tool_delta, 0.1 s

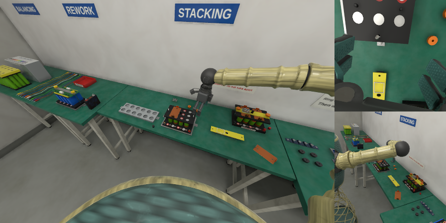R 215 507 540, -1 100 0, 56 0 83, 112. Camera 644, 0 70 71, 100 0 0

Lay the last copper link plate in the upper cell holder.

R479505500500500504500
